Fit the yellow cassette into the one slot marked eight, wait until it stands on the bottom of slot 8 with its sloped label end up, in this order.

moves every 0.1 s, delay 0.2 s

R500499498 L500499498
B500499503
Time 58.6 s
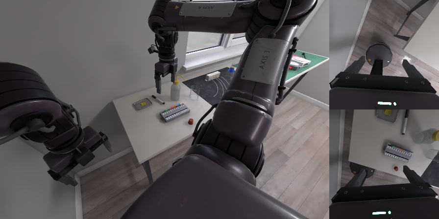C545 R506581376500600500558500582110e564507329 L448595287500600500557500582110e412518223

B500498509
B500496518
B499494528
B499493537
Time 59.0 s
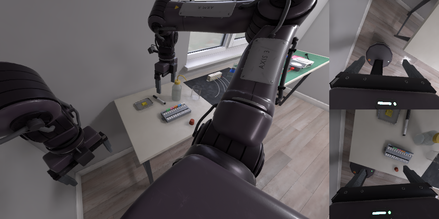C545 R506581376500600500558500582110e564507329 L448595287500600500557500582110e412518224

R501499498 B499491545
B499489552
B499488559
L501500499 B499487565
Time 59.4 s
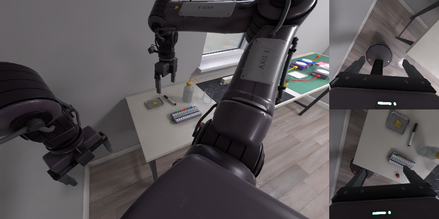C545 R506581376500600500558500582110e566507328 L448595287500600500557500582110e412518225

B499485570
B499484573
B499484576
B499484578
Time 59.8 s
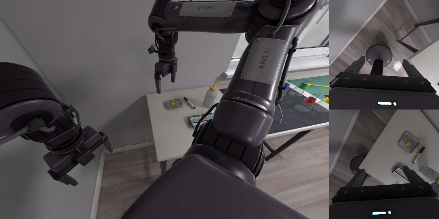C545 R506581376500600500558500582110e566507327 L448595287500600500557500582110e412518225

B499484579
B499484579
B499484577
B499484575
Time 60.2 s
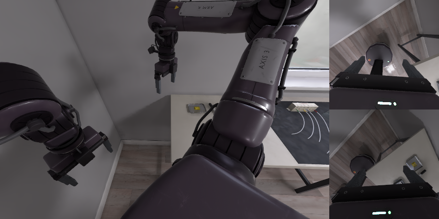C545 R506581376500600500558500582110e566507327 L448595287500600500557500582110e411518225

B499485570
B499486566
B499487560
B500489554
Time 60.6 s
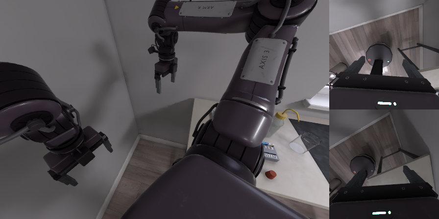C545 R506581376500600500558500582110e566507327 L448595287500600500557500582110e411518225

B500491547
B499492539
B499494530
B499496521
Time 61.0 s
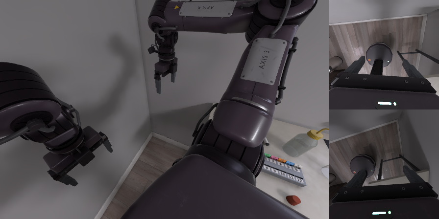C545 R506581376500600500558500582110e565507328 L448595287500600500557500582110e412518224

B500497512
hold
hold
hold
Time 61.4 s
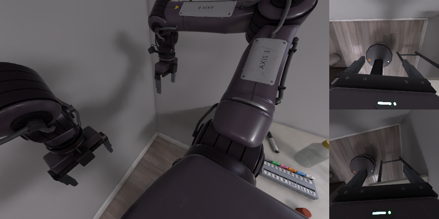C545 R506581376500600500558500582110e564507329 L448595287500600500557500582110e412518223

hold
hold
hold
R502501499500498500500
R504503500500496499500
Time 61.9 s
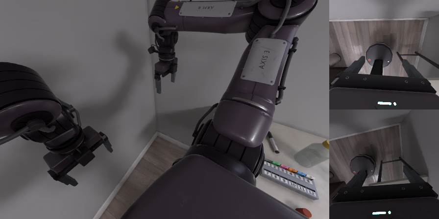C545 R506581376500600500558500582110e564507329 L448595287500600500557500582110e412518223

R506504501500495499500
R507506502499493499500
R509508502499491499500
R512510503499489498500
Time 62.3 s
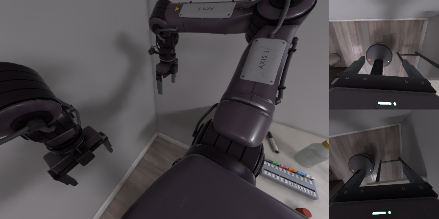C545 R507582376501600499553500585110e564507329 L448595287500600500557500582110e412518223

R514512503498487498500
R515514504498486498500
R517515504498484498500
R520516504497482498500
